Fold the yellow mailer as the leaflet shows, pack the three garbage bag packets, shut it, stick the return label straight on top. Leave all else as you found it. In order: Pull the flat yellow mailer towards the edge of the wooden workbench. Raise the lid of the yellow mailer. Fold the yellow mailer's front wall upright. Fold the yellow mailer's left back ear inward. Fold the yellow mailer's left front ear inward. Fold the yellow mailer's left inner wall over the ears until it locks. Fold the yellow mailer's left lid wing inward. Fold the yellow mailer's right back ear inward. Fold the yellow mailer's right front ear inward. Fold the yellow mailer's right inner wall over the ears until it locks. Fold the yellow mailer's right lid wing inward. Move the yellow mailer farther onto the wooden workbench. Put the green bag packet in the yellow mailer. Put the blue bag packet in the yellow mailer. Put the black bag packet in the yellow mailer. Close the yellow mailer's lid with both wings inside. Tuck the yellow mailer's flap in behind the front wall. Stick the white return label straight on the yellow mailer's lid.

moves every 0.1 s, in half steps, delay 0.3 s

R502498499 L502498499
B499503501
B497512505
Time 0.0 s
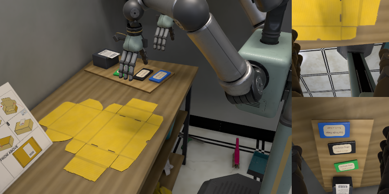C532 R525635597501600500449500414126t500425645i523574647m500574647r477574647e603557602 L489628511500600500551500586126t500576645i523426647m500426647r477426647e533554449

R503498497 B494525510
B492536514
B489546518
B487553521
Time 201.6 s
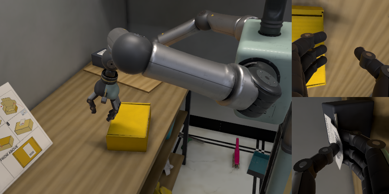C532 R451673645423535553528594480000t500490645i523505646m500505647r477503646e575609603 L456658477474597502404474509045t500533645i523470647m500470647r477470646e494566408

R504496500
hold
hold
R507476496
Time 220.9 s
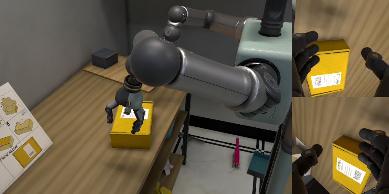C532 R495653545443582495582557507060t500461645i523538646m500538647r477537646e578608604 L479650450474596502404474509070t500544645i523457647m500457647r477456647e507558379

hold
hold
hold
hold
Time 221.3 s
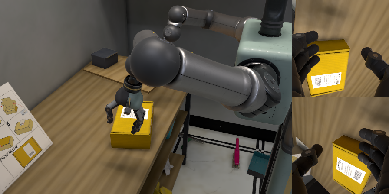C532 R495653545443582495582557507060t500461645i523538646m500538647r477537646e578608604 L479650450474596502404474509070t500544645i523457647m500457647r477456647e507558379

done
